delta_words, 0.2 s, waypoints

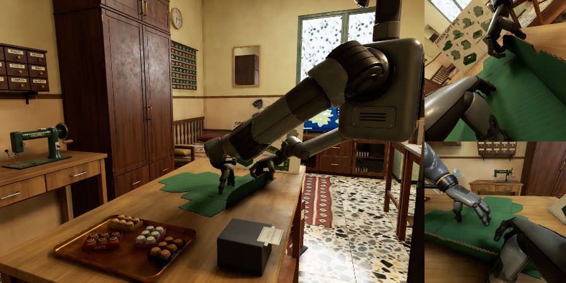R 214 364 1182, -34 82 -46, -80 1 60, 22, tips 17 20 107, 26 72 109, 6 44 75, -13 40 67. L 54 383 1143, -5 100 5, -44 2 -90, 96, tips 18 10 122, 29 -106 123, 6 -109 124, -18 -107 121. Camera 400, 0 15 99, 100 1 0

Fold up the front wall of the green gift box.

R left 2 down 1 away 11 cw 15 close 4t500504499i500500500m500500500r500500500 L right 1 down 14 near 4 tipnear 2 cw 1 close 9t499497501i500500500m500506501
